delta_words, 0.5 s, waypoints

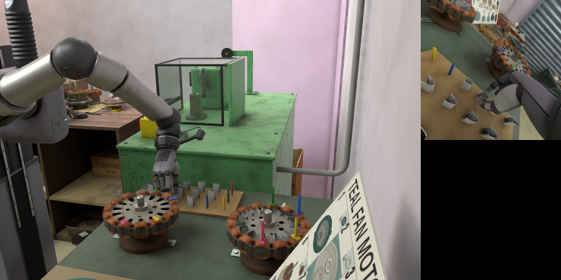R -107 416 847, 17 99 -5, -28 0 -96, 10, tips 13 24 104, 13 56 105, 5 37 63, -8 34 56. Base. Camera 449, -1 31 95, 100 3 0

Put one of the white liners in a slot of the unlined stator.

R down 4 tipaway 0 close 8t500505500i500495500m500500500r501500500 B500500500
